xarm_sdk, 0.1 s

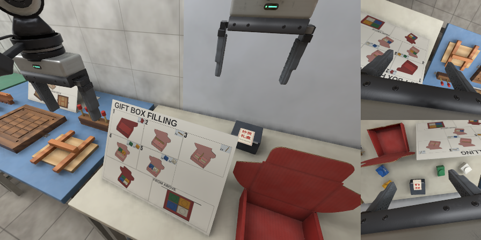R 451 -14 427, 0 0 -100, 0 100 0, 110. L 336 345 342, 0 0 -100, 0 100 0, 110. Base. Head 17 38. Camera 122 25 548, 75 23 -62, 30 -95 0
right.set_servo_cartesian([451.4, -14.2, 426.8, 179.8, 0.0, -180.0])
right.set_gripper_position(850)
left.set_servo_cartesian([336.0, 345.4, 341.6, 179.9, -0.1, -179.9])
left.set_gripper_position(850)
base.move(0.0, 0.0, 0.0)
head.move(17.4, 38.2)

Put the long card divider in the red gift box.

right.set_servo_cartesian([451.4, -13.8, 426.7, 179.9, 0.0, -180.0])
left.set_servo_cartesian([335.9, 345.8, 341.5, 180.0, 0.0, -179.9])
base.move(0.0, 0.0, -2.6)
